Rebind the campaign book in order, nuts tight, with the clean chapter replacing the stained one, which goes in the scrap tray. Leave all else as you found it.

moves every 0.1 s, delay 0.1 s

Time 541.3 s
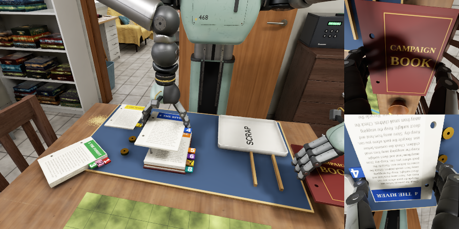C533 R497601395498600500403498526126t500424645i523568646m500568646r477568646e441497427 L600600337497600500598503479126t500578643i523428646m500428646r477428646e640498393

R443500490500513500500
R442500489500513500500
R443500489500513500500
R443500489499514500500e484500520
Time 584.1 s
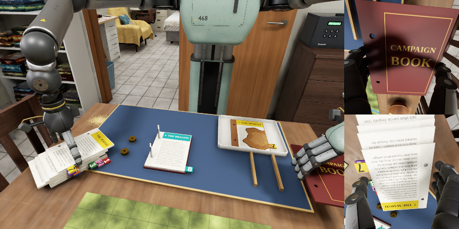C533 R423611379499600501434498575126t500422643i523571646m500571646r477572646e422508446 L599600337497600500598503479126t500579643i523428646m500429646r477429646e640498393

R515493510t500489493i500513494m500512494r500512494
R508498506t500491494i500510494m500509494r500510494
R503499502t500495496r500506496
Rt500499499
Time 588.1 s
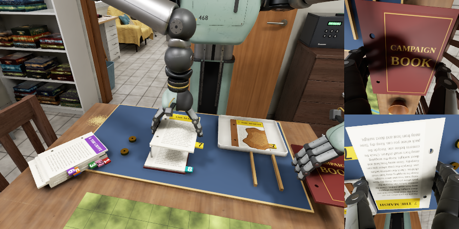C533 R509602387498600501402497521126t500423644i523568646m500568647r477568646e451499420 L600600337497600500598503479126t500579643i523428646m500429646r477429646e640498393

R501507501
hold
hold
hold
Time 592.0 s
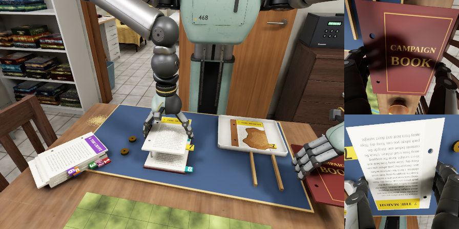C533 R500606389501600500402501520126t500423644i523567646m500567647r477568646e444500425 L600600337497600500598503479126t500579643i523428646m500429646r477429646e640498393

R500504501
R500503501
hold
R500499501
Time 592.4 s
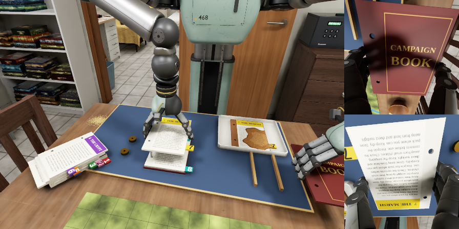C533 R500607389501600500402501520126t500423644i523568646m500567646r477568646e444500424 L600600337497600500598503479126t500579643i523428646m500429646r477429646e640498393

hold
hold
hold
hold
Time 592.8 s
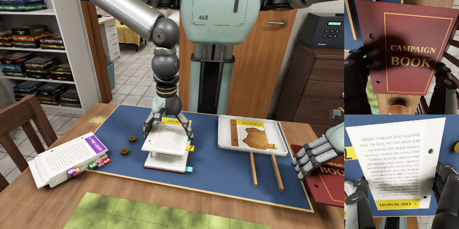C533 R500607388501600500402501520126t500423644i523567646m500567646r477568646e444500424 L600600337497600500598503479126t500579643i523428646m500429646r477429646e640498393

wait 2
R500498501
R500497501
R501497502
R502499502
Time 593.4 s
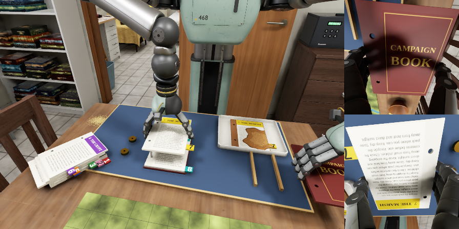C533 R500607389501600500402501520126t500423644i523567646m500567646r477568646e444500424 L600600337497600500598503479126t500579643i523428646m500429646r477429646e640498393

hold
R500502501
R500503501
R500503501
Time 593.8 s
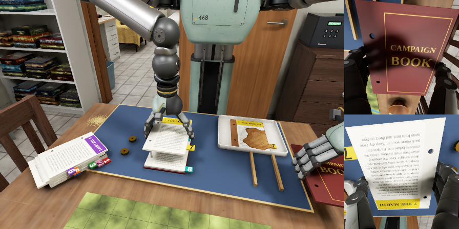C533 R501607389501600500402501520126t500423644i523567646m500567646r477568646e444500424 L600600337497600500598503479126t500579643i523428646m500429646r477429646e640498393

hold
R500499501500500500500
hold
Rm500490502r500493501
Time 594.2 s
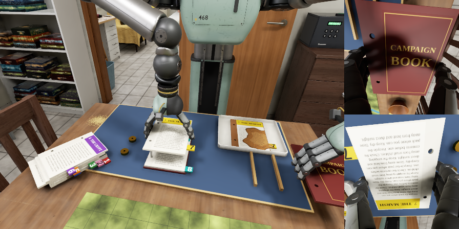C533 R501607389500600500402500520126t500423644i523567646m500567646r477568646e445500424 L600600337497600500598503479126t500579643i523428646m500429646r477429646e640498393

hold
hold
hold
hold
R500498502500500499500
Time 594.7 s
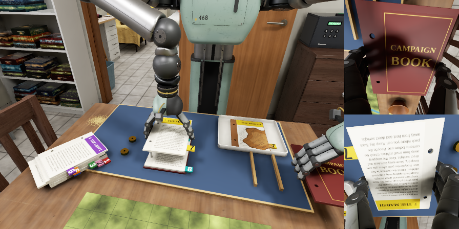C533 R501607389501600500402501520126t500423644i523567646m500567646r477568646e445501424 L599600337497600500598503479126t500579643i523428646m500429646r477429646e640498393

R500496502
R499496502
R499497502
R499499502
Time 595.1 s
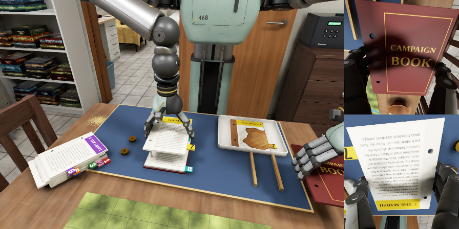C533 R501607389502600500402502520126t500423644i523567646m500567646r477567646e444500425 L599600337497600500598503479126t500579643i523428646m500429646r477429646e640498393

R499500501
R500502501
R500504501
R500503501
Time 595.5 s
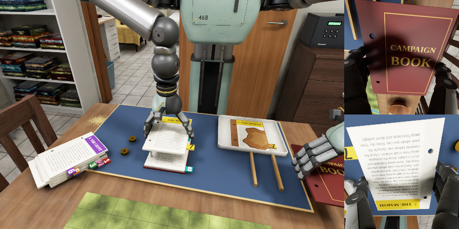C533 R501607389501600500402501520126t500423644i523567646m500567646r477567646e444500425 L600600337497600500598503479126t500579643i523428646m500429646r477429646e640498393

hold
R499502502
hold
hold
R500500502
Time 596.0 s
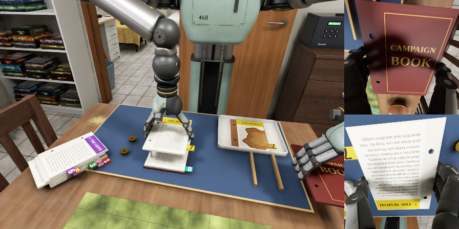C533 R501607389501600500402501520126t500423644i523567646m500567646r477568646e444501424 L600600337497600500598503479126t500579643i523428646m500429646r477429646e640498393

R500498502t500515505m500489503
R499497500
R497496498
R497497498
R499499500
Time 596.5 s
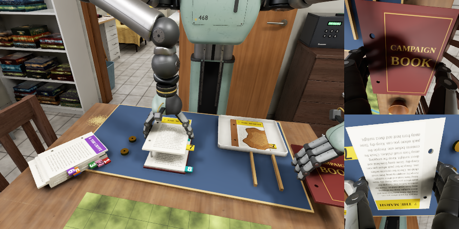C533 R500607389501600500402501520126t500423644i523567646m500567646r477567646e444500425 L599600337497600500598503479126t500579643i523428646m500429646r477429646e640498393

R500501501
R500503501
R500504501
hold
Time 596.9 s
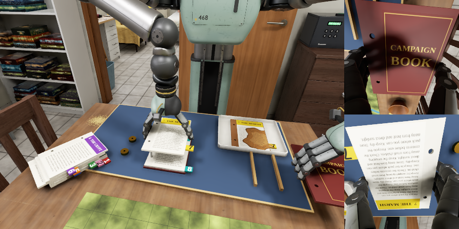C533 R500607388501600500402501520126t500423644i523567646m500567646r477568646e444501425 L600600337497600500598503479126t500579643i523428646m500429646r477429646e640498393

hold
R500499501
hold
hold
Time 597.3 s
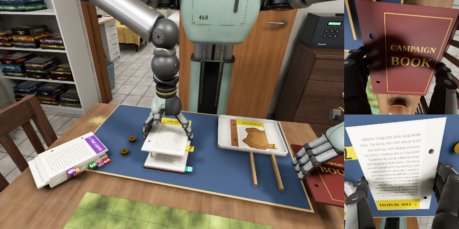C533 R500607388501600500402501520126t500423644i523567646m500567646r477568646e444501424 L600600337497600500598503479126t500579643i523428646m500429646r477429646e640498393

hold
hold
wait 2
R499498502
R500498501
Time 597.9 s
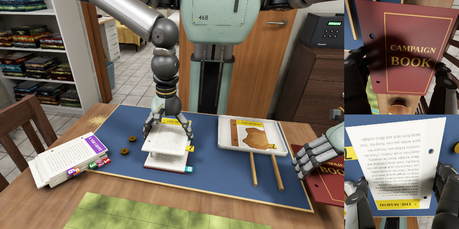C533 R500607388501600500402501520126t500423644i523567646m500567646r477568646e444501424 L600600337497600500598503479126t500579643i523428646m500429646r477429646e640498393

R502497501
R503498501
R502499501
R501501501
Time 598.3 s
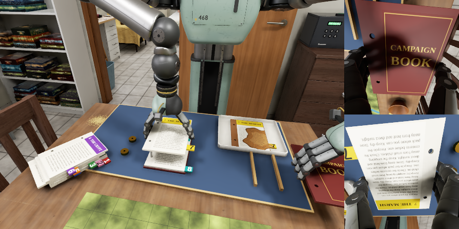C533 R501607388501600500402501520126t500423644i523567646m500567646r477568646e444501424 L600600337497600500598503479126t500579643i523428646m500429646r477429646e640498393

R500503501
R499504501
hold
hold
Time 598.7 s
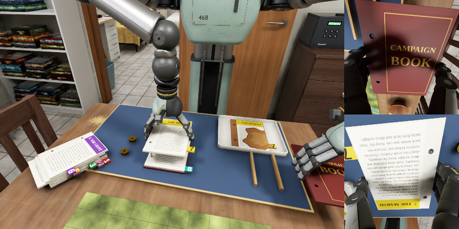C533 R501608388501600500402501520126t500423644i523567646m500567646r477568646e445501424 L600600337497600500598503479126t500579643i523428646m500429646r477429646e640498393

hold
R500501501i500489502m500491502r500489503
R500506501
R500512501
R500516500
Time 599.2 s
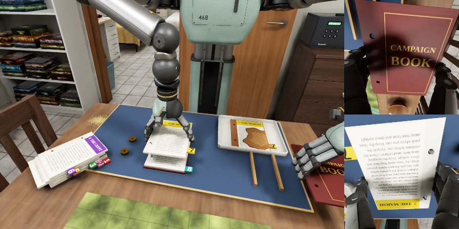C533 R501610388501600500402501520126t500423644i523567646m500567647r477567646e445502424 L600600337497600500598503479126t500579643i523428646m500429646r477429646e640498393

R500519501
R499521501
R499518501
R500512501
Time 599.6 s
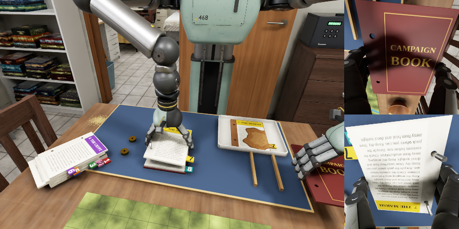C533 R501619388501600500402501520125t500423644i523565646m500565647r477565647e446508422 L600600337497600500598503479126t500579643i523428646m500429646r477429646e640498393

R500506501
R500503501
hold
hold
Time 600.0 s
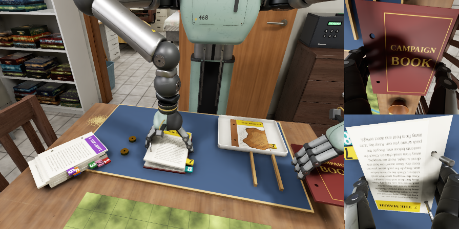C533 R501621388500600500402500520125t500423644i523565646m500566646r477565647e447509422 L600600337497600500598503479126t500579643i523428646m500429646r477429646e640498393

hold
R500499501t500508503i500496501m500496501r500496501
R500497501t500501500i500499500m500499500r500499500
Rt500499500i500501500m500501500r500501500
hold
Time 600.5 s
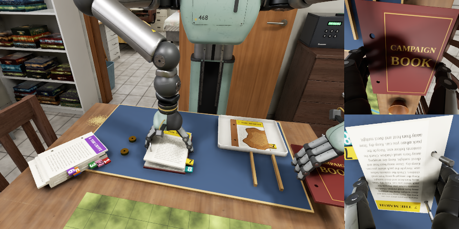C533 R501621388501600500402501520126t500422644i523566646m500566646r477566646e447509422 L600600337497600500598503479126t500579643i523428646m500429646r477429646e640498393

Rt500499499i500501500m500501500r500501500
R500498501t500499499i500501500m500502500r500501500
R500493501t500495497i500505500m500505500r500505500
R500487501t500492496i500510499m500511498r500511498
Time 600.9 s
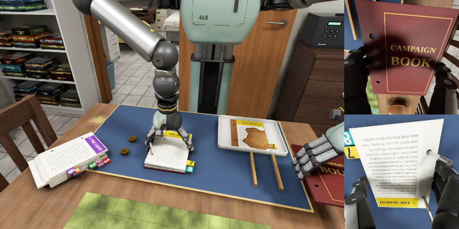C533 R501621388502600500402502520126t500422643i523567646m500567646r477567646e446509422 L600600337497600500598503479126t500579643i523428646m500429646r477429646e640498393

R500479502t500491494i500514496m500513496r500513496
R501471502t500490493i500514494m500512494r500513494
R502468501500500502500t500492494i500510494m500509494r500510494
R503469501t500495497
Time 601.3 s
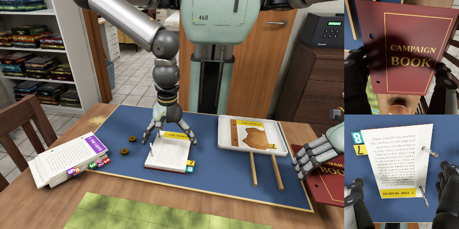C533 R501614388502600500402502520126t500414639i523579643m500580644r477579644e445504424 L600600337497600500598503479126t500579643i523428646m500429646r477429646e640498393

R503477501501500502500t500499499
R501485502t500501501
R501492501t500503502
hold
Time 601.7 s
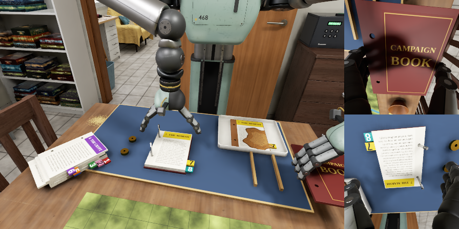C533 R502602388499600500402499520126t500409635i523587639m500586639r477587639e446498423 L600600337497600500598503479126t500579643i523428646m500429646r477429646e640498393

hold
R499499501
R499498501
R496494500500501500500
R490492500500503500500
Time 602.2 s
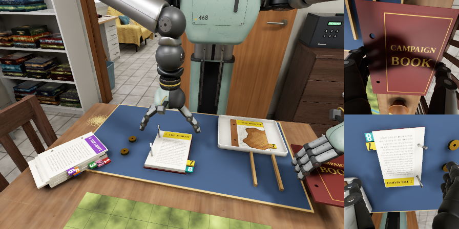C533 R502601388499600501402499520126t500411637i523587638m500587639r477587639e446498424 L600600337497600500598503479126t500579643i523428646m500429646r477429646e640498393

R474495498500506500500
R459499496500509500500
R447501495500512500500e475500520
R441502494500514500500e475500522
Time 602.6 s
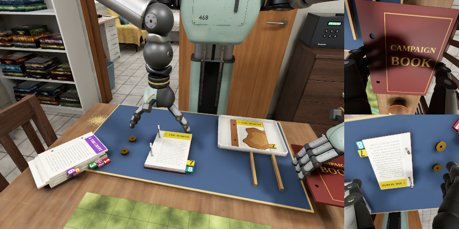C533 R492599387499600501404498529126t500411637i523587638m500587639r477587639e440497428 L600600337496600500598504479126t500579643i523428646m500429646r477429646e640498393

R439503494499515500500
R439503494499515501500
R440502493500514501500
R439504493500514500500
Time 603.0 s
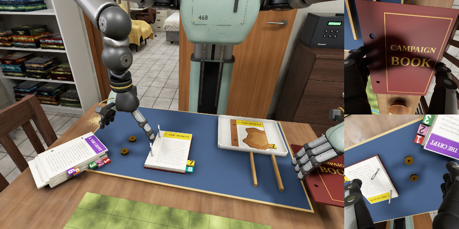C533 R466601383499600501413499549126t500411637i523587638m500587639r477587639e428498439 L599600337497600500598503479126t500579643i523428646m500429646r477429646e640498393

R439509494500514500500
R441512494500514501500
R447512495500513501500e499507500
R456511496500511501500
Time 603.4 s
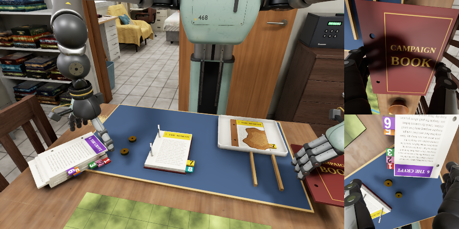C533 R439604380499600502425498566126t500411637i523587638m500587639r477587639e423502445 L599600337497600500598503479126t500579643i523428646m500429646r477429646e640498393

R469507497499507501500
R481504499499505501500
R491501499
hold
